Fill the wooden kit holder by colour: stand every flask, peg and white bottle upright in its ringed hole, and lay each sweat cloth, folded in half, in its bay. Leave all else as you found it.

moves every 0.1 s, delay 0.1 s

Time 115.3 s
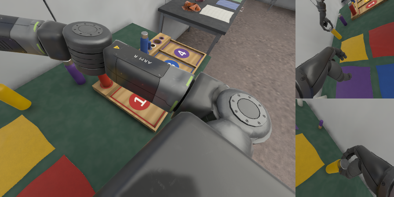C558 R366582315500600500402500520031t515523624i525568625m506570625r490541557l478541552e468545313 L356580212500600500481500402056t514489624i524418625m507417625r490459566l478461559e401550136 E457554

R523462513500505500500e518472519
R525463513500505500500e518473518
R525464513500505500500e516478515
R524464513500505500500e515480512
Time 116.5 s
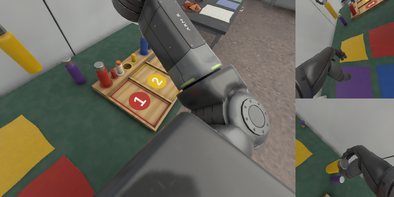C558 R399545334499600500409499541031t515523624i525568625m506570625r490542556l478541551e495522334 L356580211500600500481500402056t514489624i524418625m507417625r490459566l478461559e401550136 E457554

R537497523500505499500
R538498523500505500500
R538498523500505500500
R538498523500506500500
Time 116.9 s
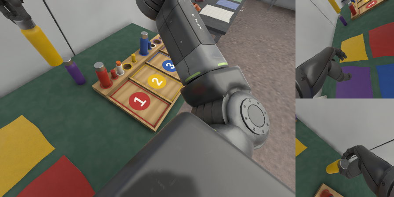C558 R414545344499600500412499548031t515523624i525568625m506570625r490542556l478541551e508524343 L355580211500600500481500402056t514489624i524418625m507417625r490459566l478461559e400550136 E457554

R537498523500506499500e533502511
R537498523500505499500e533501509
R537498523500505500500e532502508
R537498523500505500500e532504507
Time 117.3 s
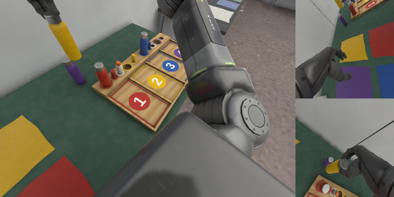C558 R431545355500600500417499556031t515523624i525568625m506570625r490542556l478541551e525526348 L355580211500600500481500402056t514489624i524418625m507417625r490459566l478461559e400550136 E457554

R537497523500505500500e532503505
R538498523500505500500
R537499523500505499500
R537497523500505500500
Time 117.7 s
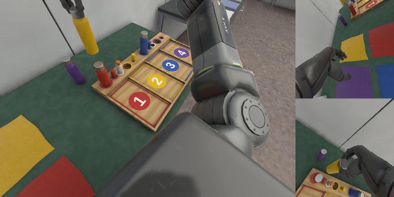C558 R445544363499600501421499561031t515523624i525568625m506570625r490542556l478541551e536527350 L355579211500600500481500402056t514489624i524418625m507417625r490459566l478461559e400550136 E457554

R537498523500505500500
R538499524500506500500
R538499524500506499500
R537502523500505500500e529506497
